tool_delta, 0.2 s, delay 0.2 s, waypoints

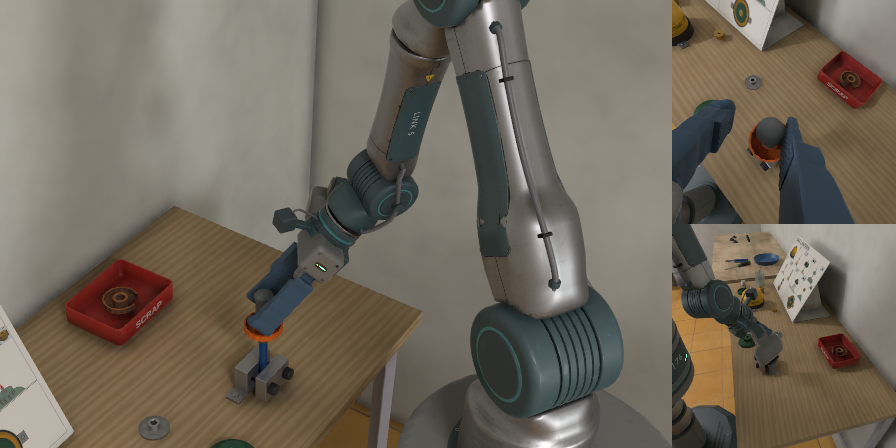R -54 1012 1163, -63 77 -9, -3 8 100, 54. Base. Camera 1168, 3 60 80, 100 -5 0

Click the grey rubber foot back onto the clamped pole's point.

R501504478500500500500 B501500500
